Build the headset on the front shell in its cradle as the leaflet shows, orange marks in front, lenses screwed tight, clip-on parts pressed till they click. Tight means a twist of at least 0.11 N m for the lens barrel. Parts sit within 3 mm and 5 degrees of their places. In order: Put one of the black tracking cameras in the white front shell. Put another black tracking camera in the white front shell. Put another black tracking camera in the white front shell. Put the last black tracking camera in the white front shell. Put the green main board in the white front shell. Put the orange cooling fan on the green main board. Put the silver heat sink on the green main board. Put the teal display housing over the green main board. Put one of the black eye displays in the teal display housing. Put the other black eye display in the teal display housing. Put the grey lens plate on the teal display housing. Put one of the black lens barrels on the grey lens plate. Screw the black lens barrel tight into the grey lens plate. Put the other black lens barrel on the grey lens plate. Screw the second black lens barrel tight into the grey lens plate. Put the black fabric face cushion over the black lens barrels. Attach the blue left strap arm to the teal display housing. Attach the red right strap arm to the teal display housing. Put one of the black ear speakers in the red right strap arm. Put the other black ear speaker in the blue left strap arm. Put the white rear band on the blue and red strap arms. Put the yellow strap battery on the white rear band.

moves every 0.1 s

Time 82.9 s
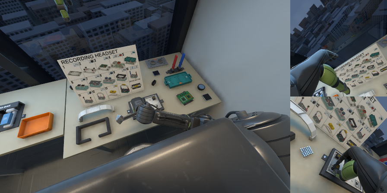C558 R488642318498600506467494594006t515530624i516559625m507544565r490541558l478541553e570619286 L443530347499600500534500406096t515512623i521394624m504394625r487393622l472396602e402511274 E480558

hold
R500501500500502500500
R499503500500504499500
R499504500
R500504499
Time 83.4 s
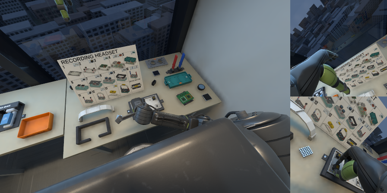C558 R487644319499600506470495595006t515530624i516559625m507544565r490541558l478541553e568620286 L443530347499600500534500406096t515512623i521394624m504394625r487393622l472396602e402511274 E480558

R501504499
R501505499
R500505499
R500504499
hold
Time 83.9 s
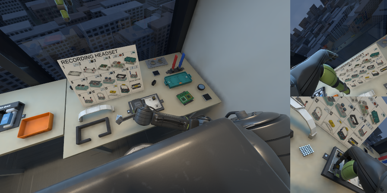C558 R487646319499600506470494595006t514531624i516560625m507544565r490541558l478541553e569620285 L443530347499600500534500406096t515512623i521394624m504394625r487393622l472396602e402511274 E480558

hold
hold
Rt502506499r500501499 L492505507
L482512515
L471520525
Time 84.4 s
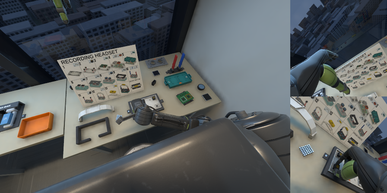C558 R487646319499600506470494595006t515531624i516560625m507544565r490542557l478541553e569620285 L437533352499600499534500406096t515512623i521394624m504394625r487393622l472396602e400513275 E480558

L464525531
L461527534
L461527534e499517508
L461527534e503515509
L462526534
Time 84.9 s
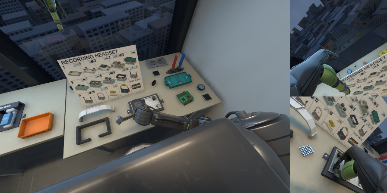C558 R487646319499600506470494595006t515531624i516560625m507544565r490542557l478541553e569620285 L416549371500600499534499406096t515512623i521394624m504394625r487393622l472396602e400523279 E480558

L465524531501500501500
L469521527
L476516521
L484511515
L493505508
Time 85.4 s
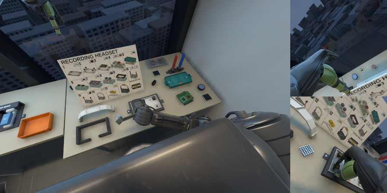C558 R487646318499600506470495595006t515531624i516560625m507544565r490542557l478541553e569620285 L403558383499600499534499406096t515512623i521394624m504394625r487393622l472396602e408529287 E480558

hold
hold
hold
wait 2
L501498498
hold
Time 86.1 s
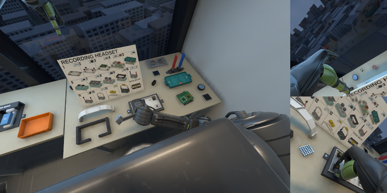C558 R487646318499600506470494595006t515531624i516560625m507544565r490542557l478541553e569620285 L402559384499600499534500406096t515512623i521394624m504394625r487393622l472396602e408530287 E480558

L500498498
hold
hold
hold
R501500499 L501502490500507500500t500489501i500511501m500512500r500512500l500509504
R500499499t502505499i501494498 L502506479500514500500
